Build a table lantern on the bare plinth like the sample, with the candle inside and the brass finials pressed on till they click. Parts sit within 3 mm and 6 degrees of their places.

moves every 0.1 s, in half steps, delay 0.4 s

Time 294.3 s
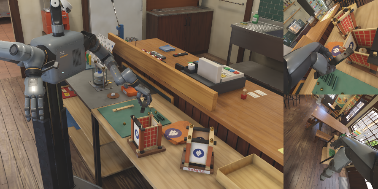C526 R403647509500600500518500402096t517487622i529606623m506607625r482607621e315600567 L509726674502600500401502514019t517471623i525434625m506435625r487458557e438678760

L540488431499464498500e548510398
L535506436499466498500
L528536448499474498500
L517550467499484498500
L509542487500492500500
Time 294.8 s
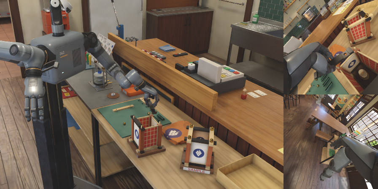C526 R403648509500600500518500402096t517487622i529606623m506607625r482607621e315600567 L520718654503600500402503480019t517470623i525434625m506435625r487458557e453690733

L502526499
L499512503
hold
hold
hold
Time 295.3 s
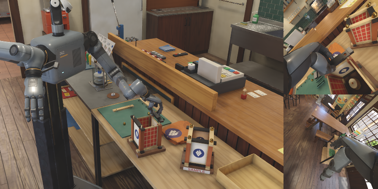C526 R403648508500600500518500402096t517487622i529606623m506607625r482607621e315599567 L525727644503600501407503463019t517470623i525434625m506435625r487458557e458692715

hold
hold
hold
L501500502499500498500
hold
